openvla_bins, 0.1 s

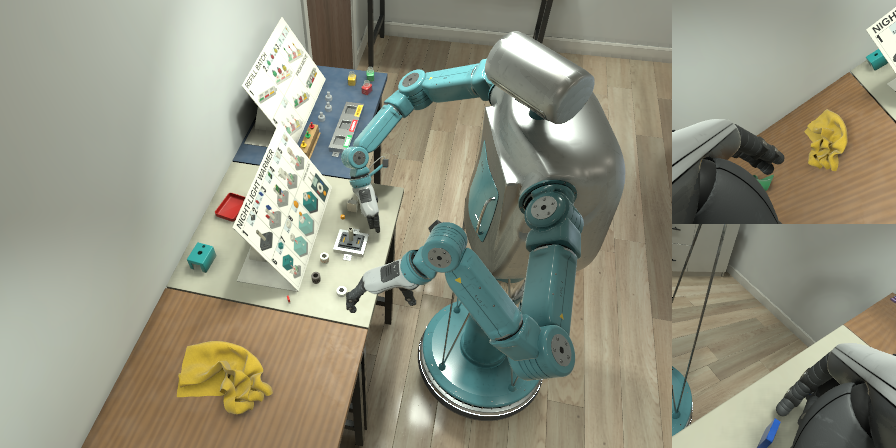R 128 -3 1801, 26 61 75, 5 77 -64, 23, tips 15 21 124, 15 73 125, 6 44 74. L 93 156 1153, 6 63 77, 100 -4 -4, 96, tips 15 12 123, 21 -106 124, 4 -106 125. Base. Camera 1419, -6 -63 -77

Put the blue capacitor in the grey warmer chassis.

128 128 128 128 128 128 40 128 128 128 128 128 128 128 128 128 128 128 128 128 128 128 255 128 128 128 128 128 128 128 128 128 128 128 128
